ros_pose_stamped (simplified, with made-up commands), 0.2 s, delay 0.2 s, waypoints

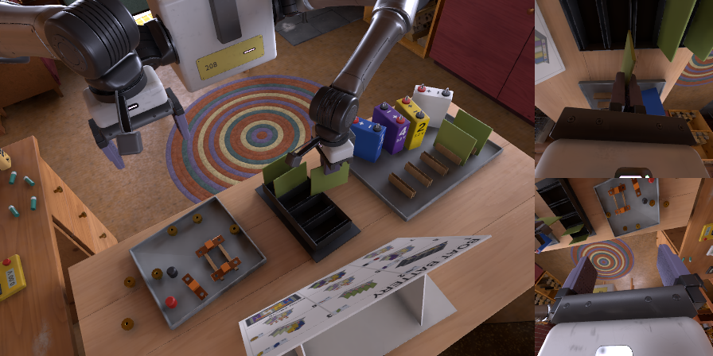R 525 -303 425, 0 0 -100, 0 -100 0, 94. L 539 30 152, 0 1 -100, -99 13 0, 3. Base. Camera 954 -295 799, -57 23 -79, 48 87 -10
right_pose: {position: {x: 0.5254, y: -0.3034, z: 0.4254}, orientation: {x: 1.000, y: 0.000, z: -0.001, w: 0.000}}
right_gripper: {position: 0.0940}
left_pose: {position: {x: 0.5387, y: 0.0301, z: 0.1523}, orientation: {x: -0.658, y: 0.753, z: 0.001, w: 0.003}}
left_gripper: {position: 0.0034}
base: {forward: 0.0000, left: 0.0000, turn_left: 0.000}

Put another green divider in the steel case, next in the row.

right_pose: {position: {x: 0.5256, y: -0.3035, z: 0.4254}, orientation: {x: 1.000, y: -0.001, z: -0.001, w: 0.000}}
left_pose: {position: {x: 0.5275, y: -0.0295, z: 0.1473}, orientation: {x: -0.732, y: 0.681, z: 0.001, w: -0.001}}
left_gripper: {position: 0.0000}
base: {forward: -0.0006, left: 0.0000, turn_left: 0.000}
